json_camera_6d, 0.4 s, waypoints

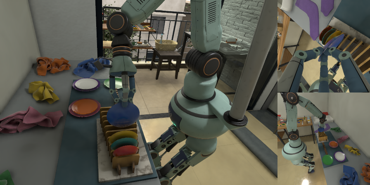R -48 33 552, 5 100 -4, -23 5 97, 0, tips 0 -9 146, 5 4 146, -6 4 146. Base. Camera 548, 9 -84 -53
{"arm": {"position": [-0.048, 0.033, 0.552], "rotation": [-0.971, 0.042, -0.234, -0.232, 0.050, 0.971], "gripper": 0.000, "thumb": [0.000, -0.009, 0.146], "index": [0.005, 0.004, 0.146], "middle": [-0.006, 0.004, 0.146]}, "base": [0.000, 0.000, 0.000]}

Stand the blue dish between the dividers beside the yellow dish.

{"arm": {"position": [-0.050, 0.058, 0.565], "rotation": [-0.964, 0.047, -0.263, -0.260, 0.049, 0.964], "gripper": 0.012, "thumb": [0.000, 0.008, 0.136], "index": [-0.014, -0.008, 0.131], "middle": [0.014, -0.009, 0.131]}, "base": [0.000, 0.000, 0.000]}
